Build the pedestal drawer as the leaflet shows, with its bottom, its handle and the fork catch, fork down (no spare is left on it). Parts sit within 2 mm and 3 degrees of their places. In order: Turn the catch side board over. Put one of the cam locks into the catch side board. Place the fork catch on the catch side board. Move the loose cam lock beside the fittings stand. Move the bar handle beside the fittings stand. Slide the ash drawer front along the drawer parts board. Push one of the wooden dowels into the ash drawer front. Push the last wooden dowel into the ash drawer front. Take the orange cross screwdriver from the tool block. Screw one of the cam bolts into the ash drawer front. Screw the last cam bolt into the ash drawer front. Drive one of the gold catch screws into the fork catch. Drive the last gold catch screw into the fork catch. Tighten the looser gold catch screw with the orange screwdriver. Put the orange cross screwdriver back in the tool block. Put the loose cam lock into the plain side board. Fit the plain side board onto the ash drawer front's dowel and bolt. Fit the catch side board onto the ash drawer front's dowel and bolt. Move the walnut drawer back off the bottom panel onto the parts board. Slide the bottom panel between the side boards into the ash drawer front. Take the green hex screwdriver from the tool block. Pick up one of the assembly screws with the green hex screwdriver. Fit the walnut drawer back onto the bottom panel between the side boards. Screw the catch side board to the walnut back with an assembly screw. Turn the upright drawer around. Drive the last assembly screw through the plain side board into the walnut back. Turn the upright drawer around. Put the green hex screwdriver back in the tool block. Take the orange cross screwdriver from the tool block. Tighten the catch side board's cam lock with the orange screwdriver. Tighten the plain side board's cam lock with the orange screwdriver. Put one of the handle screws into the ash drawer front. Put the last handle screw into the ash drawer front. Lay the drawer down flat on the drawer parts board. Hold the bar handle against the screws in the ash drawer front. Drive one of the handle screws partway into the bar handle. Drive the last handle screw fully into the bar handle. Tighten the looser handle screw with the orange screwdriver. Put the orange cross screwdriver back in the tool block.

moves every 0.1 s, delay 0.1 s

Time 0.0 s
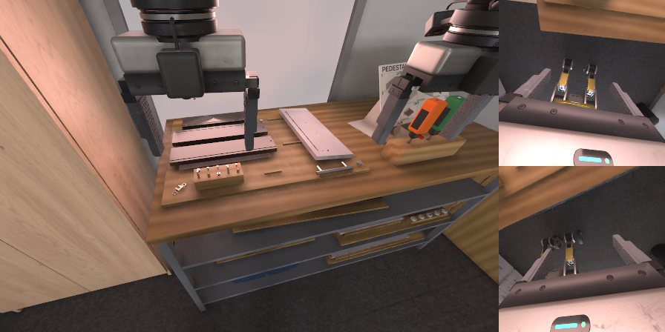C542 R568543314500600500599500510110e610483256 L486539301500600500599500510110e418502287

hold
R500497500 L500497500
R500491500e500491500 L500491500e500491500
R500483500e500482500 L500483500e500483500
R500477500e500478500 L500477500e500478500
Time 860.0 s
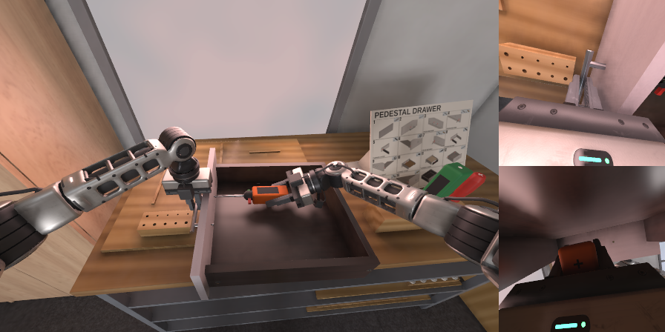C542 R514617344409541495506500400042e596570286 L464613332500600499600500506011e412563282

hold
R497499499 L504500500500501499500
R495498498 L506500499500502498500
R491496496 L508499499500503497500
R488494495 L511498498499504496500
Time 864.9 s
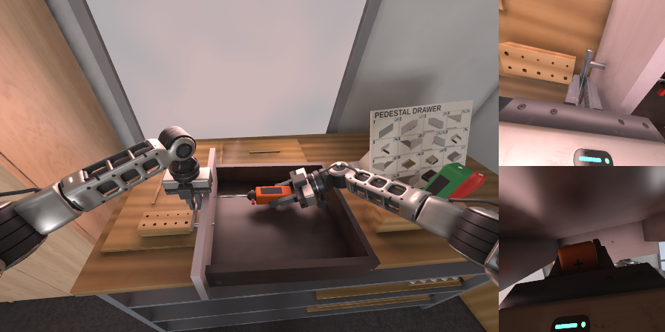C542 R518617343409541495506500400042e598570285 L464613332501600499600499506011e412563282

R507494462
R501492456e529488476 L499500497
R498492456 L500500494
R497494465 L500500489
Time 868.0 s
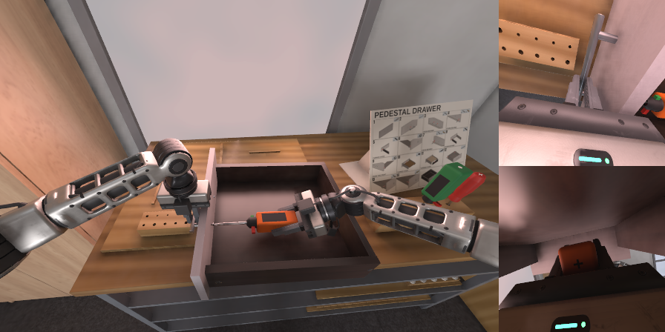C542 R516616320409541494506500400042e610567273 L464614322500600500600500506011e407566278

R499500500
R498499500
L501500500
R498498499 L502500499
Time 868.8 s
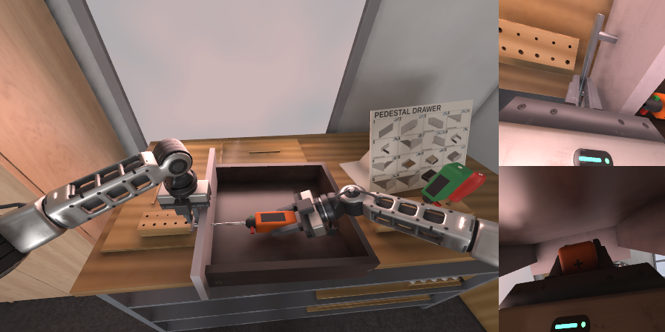C542 R516616320409541494506500400042e610567273 L464614322500600500600500506011e407566278

hold
R494498498500499501500
hold
hold
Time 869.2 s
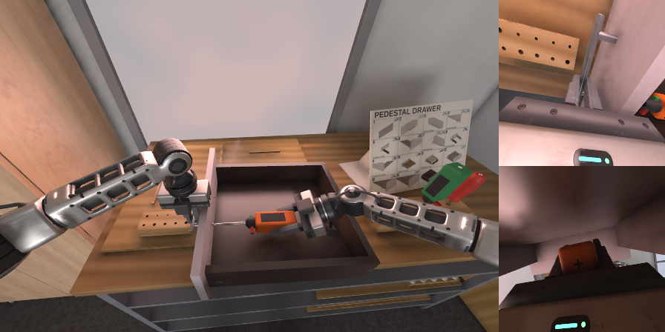C542 R516616320409542495506500400042e611567273 L464614322501600500600499506011e407566278

hold
hold
R493498497 L506500499
R492497497
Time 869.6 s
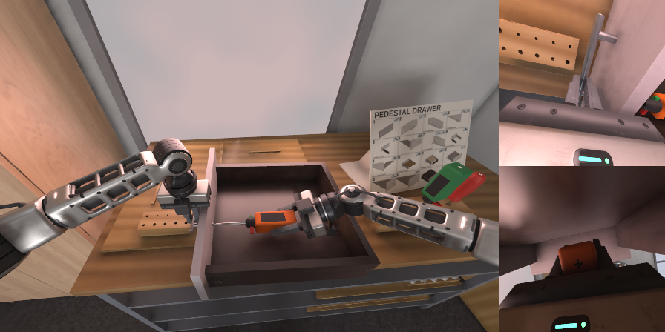C542 R516616320409542495506500400042e611567273 L464614322501600500600499506011e407566278

R491496496 L508499498
R489496495 L509499498499501497500
R488496495 L510499498
R487496495
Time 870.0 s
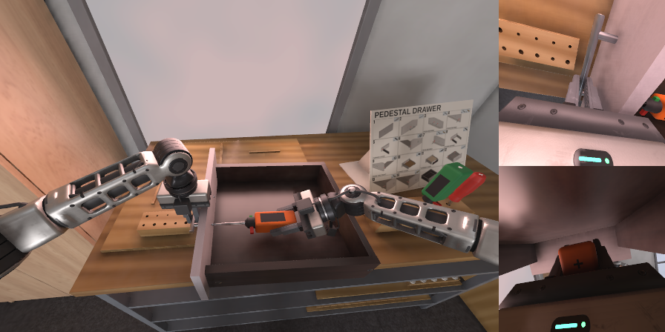C542 R516615320410542495505500400042e611566273 L464613322500600500600500506011e407566278

hold
L510499498500502496500
hold
R487496495
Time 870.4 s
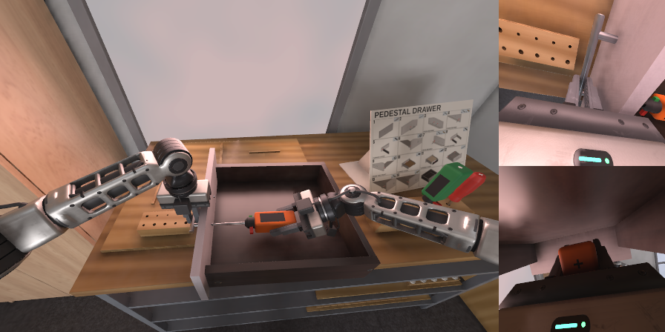C542 R515615319410543495505500400042e611566273 L464614322501600499600499506011e407566278

hold
hold
hold
R487497496
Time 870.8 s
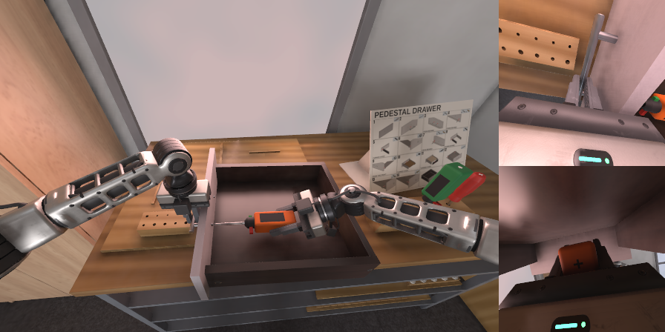C542 R515615319410543496505500400042e611566273 L464614322501600499600499506011e407566278

hold
R487496495
R487496495
hold
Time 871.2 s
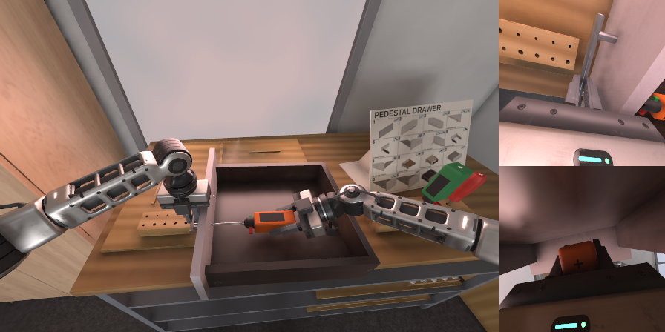C542 R515615319410543495505500400042e611566273 L464614322501600499600499506011e407566278

hold
hold
R486496495 L511499498
hold
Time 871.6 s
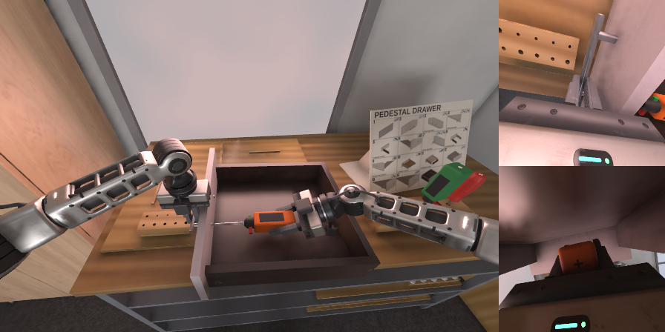C542 R515615319410543496505500400042e611566273 L464614322501600499600499506011e407566278

R485495494 L512499498
R484495494 L513499497499502496500
R483494493 L514499497
R482494493 L515499497499502495500
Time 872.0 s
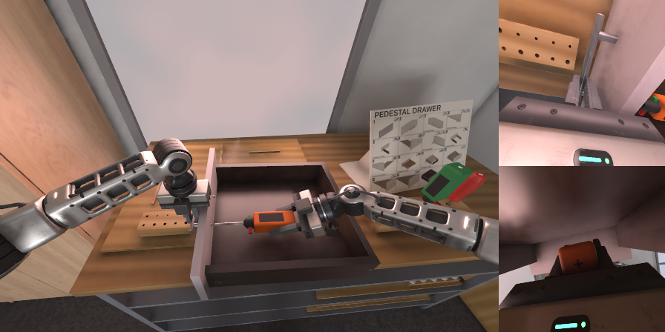C542 R515615319410543496505500400042e611566273 L464614322501600499600500506011e407566278

hold
R481494493
hold
L516499497
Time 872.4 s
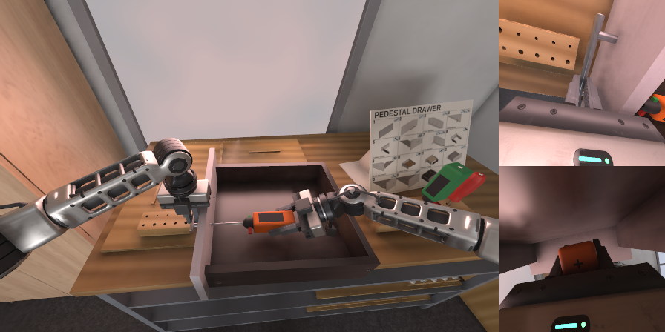C542 R515615319410544497504501400042e611565273 L464614322500600499600500506011e407566278

hold
hold
R484496494 L514499497
R487498496 L512499498500502496500
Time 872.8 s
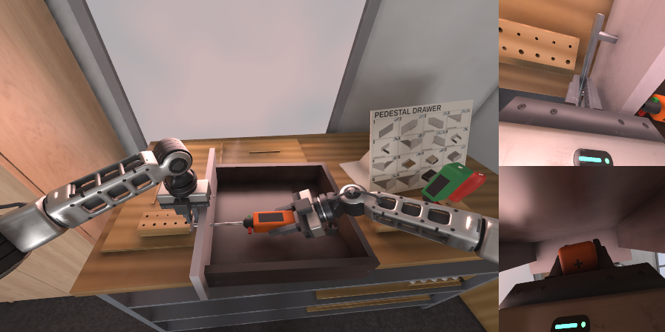C542 R515615319410544497505503400042e611565273 L464614322500600499600500506011e407566278

R493500498 L509499499500501497500
R499502500 L505500499501500499500
R506500501 L503500500
R514496502499499501500 L500500500501500500500
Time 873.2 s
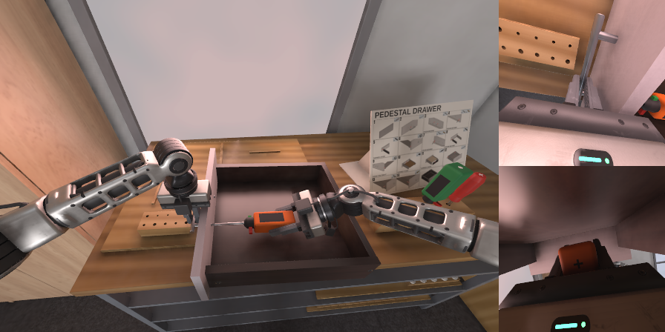C542 R516616320409541494507500400042e611567273 L464614322500600499600500506011e407566278

R520485503500499498500
R524475504501500494500 L500500501501500500516
R524467504502499488500
R523463505503498485500 L500499500
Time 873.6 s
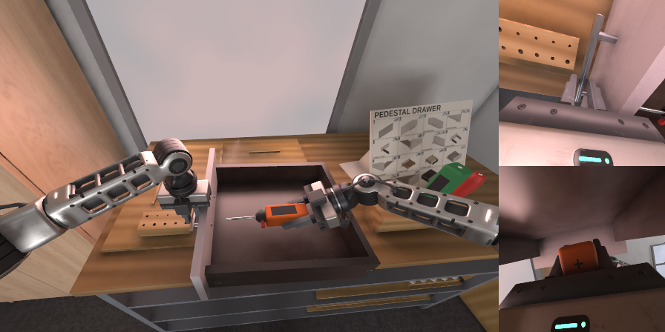C542 R524608321412548494507501400042e615561271 L464614322501600500600499506027e407566278

R522461506503498483500 L500494500
R522460505503498482500 L499487500
R523460505503499483500 L499475500
R523460506503499483500 L498466499500500500539e496483507
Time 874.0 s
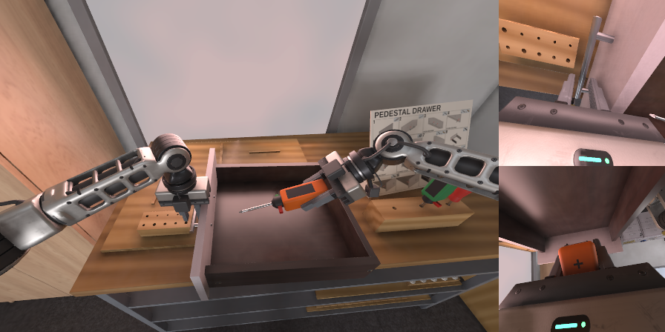C542 R535589324431572495511503401042e620545272 L464608322501600500600499506027e407564279

R523460506503498482500e499478508 L492464497e489474505
R522460506502498482500e496479511 L488465496e484472501
R524460506502498483500e495481512 L478470493e478471494
R525462507503498483500 L467477490e473478485
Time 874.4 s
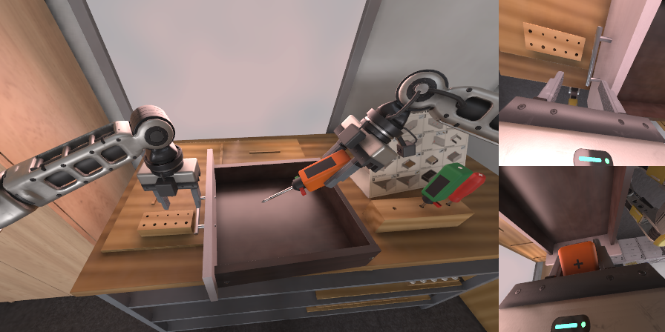C542 R546572326453588496515504401042e619536276 L457593320500600500600500506066e399552279

R527468506503498482500 L464481490e473484480
R533478506503499482500 L467483490
R542491506503498483500 L476488493
R548501505503498483500 L485492496
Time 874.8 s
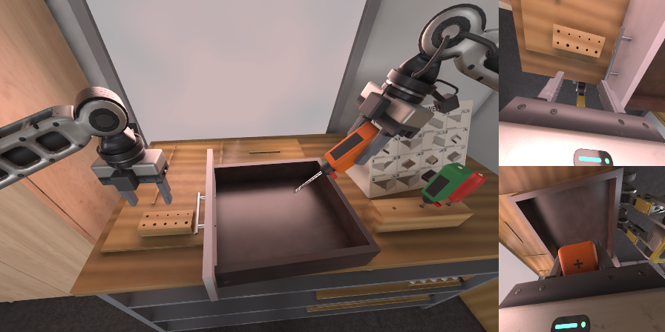C542 R561562329479598500518504402042e618531278 L444586316501600500600499506066e390547271

R550506505503498482500 L493496498
R550507505503498482500
R550506506503498482500
R551505506503498482500
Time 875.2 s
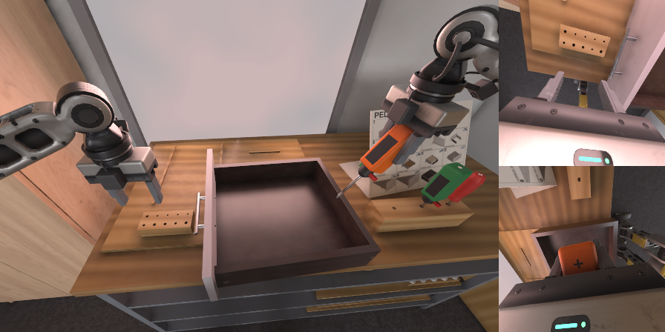C542 R580564331503600504521504402042e620530274 L442585315501600500600499506066e388546269

R551505505502498482500
R550506505502498482500
R546507505503498483500
R540509504503498486500
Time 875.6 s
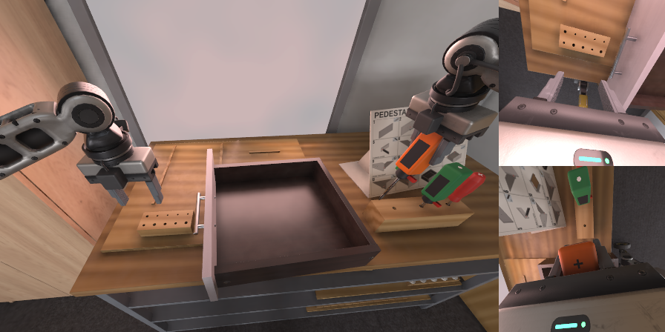C542 R602567333530595508524501403042e623531270 L442585315501600500600499506066e388546269

R527514503501499491500
R514518502500499495500
R505515501
R500510500
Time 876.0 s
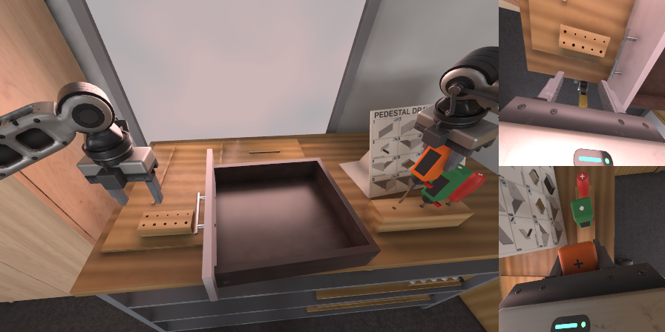C542 R613573334541591510526500403042e625532266 L442585315501600500600499506066e388546269

R499505499
R499501500
R499499500501500499500
hold
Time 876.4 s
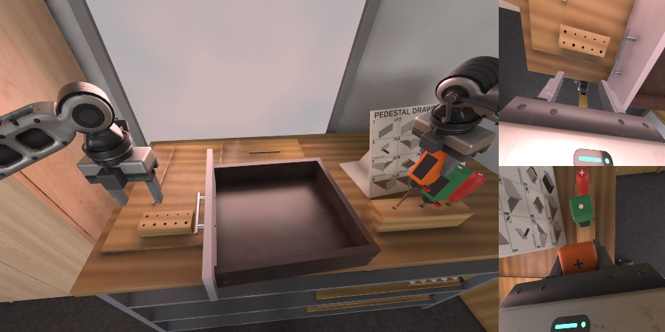C542 R613575334541591511526500403042e625533266 L442585315501600500600499506066e388546269

R500499500500500500500
hold
hold
R499501500
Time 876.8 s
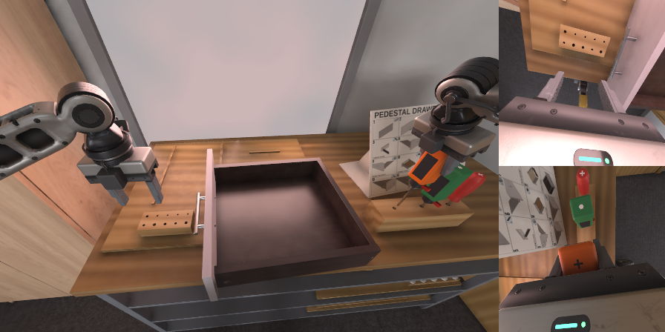C542 R613575335541590511526500403042e625533266 L442585315501600500600499506066e388546269

R499503501
R500506501
R500508501500500501500
R500510500
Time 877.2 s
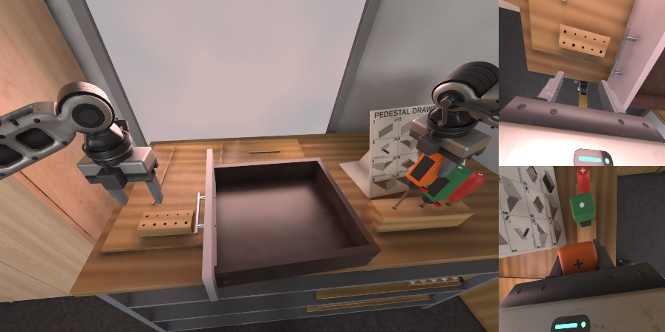C542 R613578335541590511526500403042e625533266 L442585315501600500600499506066e389546269

R500510500
R499508500
R499505500
hold
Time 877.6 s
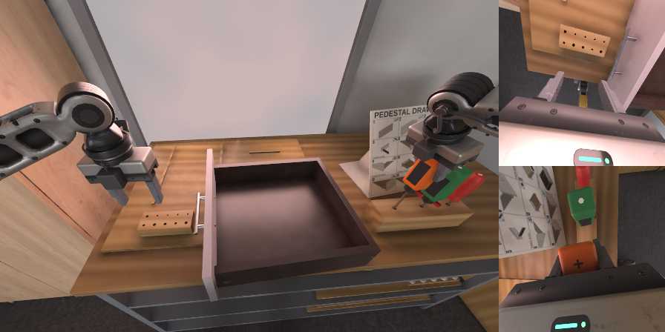C542 R613581335541590511526500403042e625534266 L442585316501600500600499506066e389546270

R500504500
hold
hold
hold
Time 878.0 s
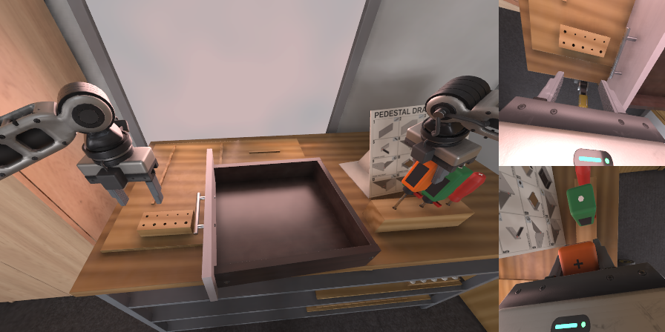C542 R613583335541591511526500403042e625534265 L442585315501600500600499506066e388546269

hold
R500502500
R500506500
R499512500e500499501
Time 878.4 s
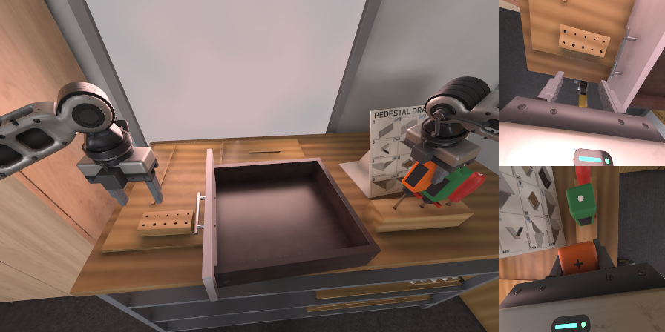C542 R613584335541591511526500403042e625535265 L442585316501600500600499506066e389546269

R499516500
R500517500
R500516500
R499513500
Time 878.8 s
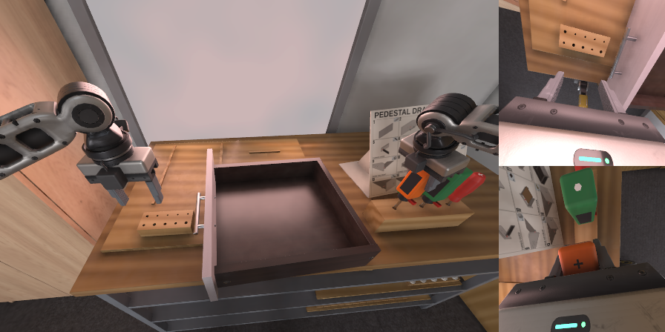C542 R613591335541591511526500403042e625535266 L442585316501600500600499506066e389546269

R499509500
R500505500
R500502500
hold
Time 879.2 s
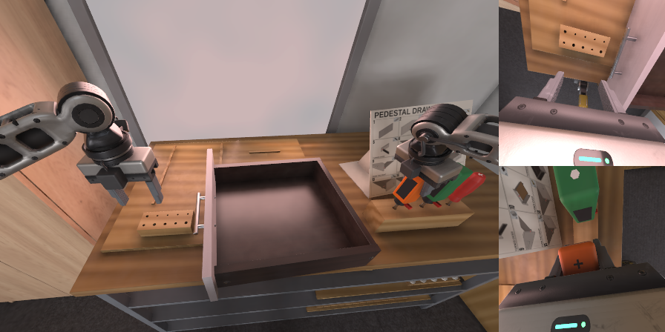C542 R613595335541591511526500403042e624536266 L442585316501600500600499506066e388546269

R500500500500500500526
hold
hold
hold
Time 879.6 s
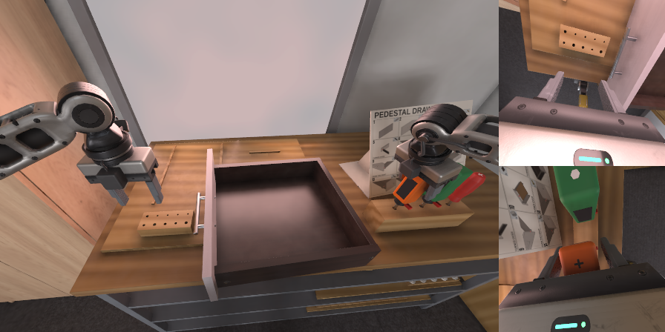C542 R613595335541591511526500403068e625536266 L442585316501600500600499506066e389546270

hold
hold
R497494500
R494487500
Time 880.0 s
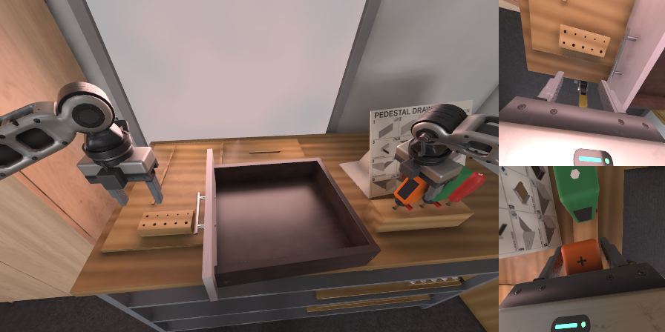C542 R613594335541591511526500403068e625536266 L442585316501600500600499506066e389546270

R489476499
R485468499
R478465499
R471467498
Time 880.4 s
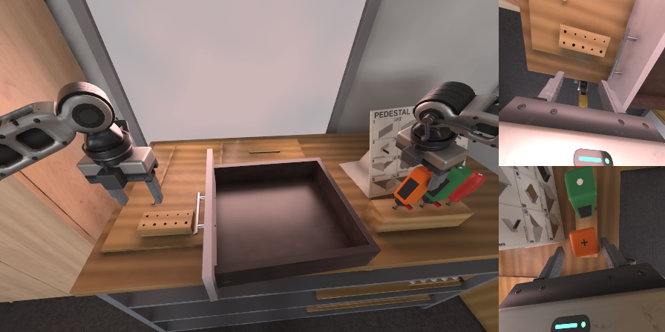C542 R607583335541591511526500403068e624534267 L442585316501600500600499506066e389546270

R465472494
R461478488500500500520
R461485481e492494514
R465492477e494489510 Le500500500
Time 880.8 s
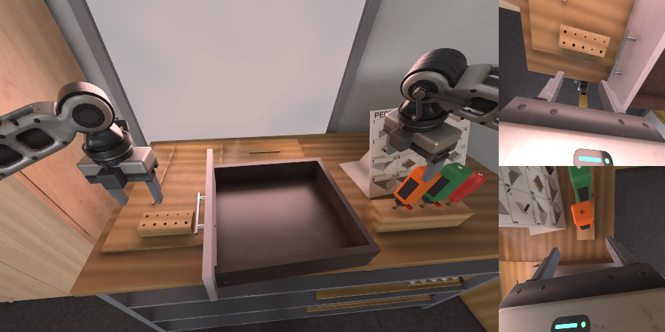C542 R591571331541591512526501403088e621532274 L442585316501600500600499506066e389546269

R474496480e495488507 Le500501500
R483499486e497491504
R492500493e498494502
hold
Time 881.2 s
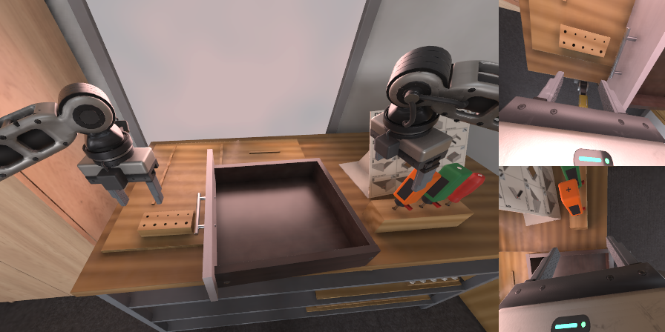C542 R581570323541591512526501403088e618528277 L442585316501600500600499506066e389546269

hold
hold
hold
hold
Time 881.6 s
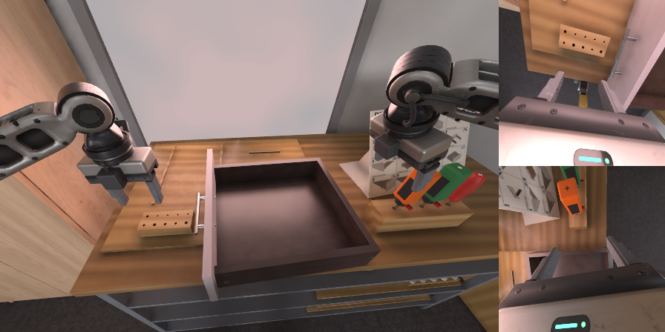C542 R581570323541591511526500403088e618528277 L442585316501600500600499506066e389546270

hold
hold
hold
hold
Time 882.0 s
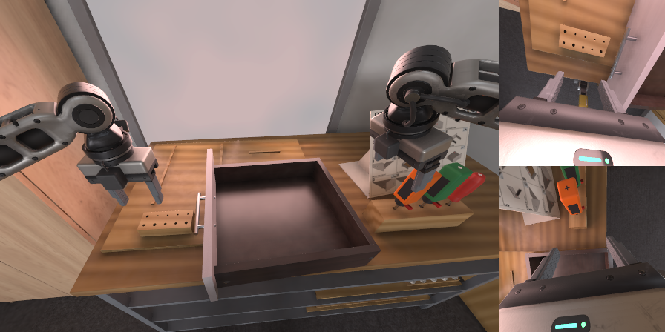C542 R581570323541591511526500403088e618528277 L442585316501600500600499506066e389546270

hold
hold
hold
hold
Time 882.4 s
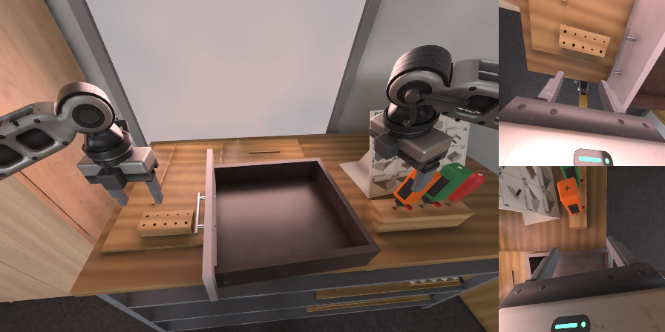C542 R581570323541591511526500403088e618528277 L442585316501600500600499506066e389546270

done
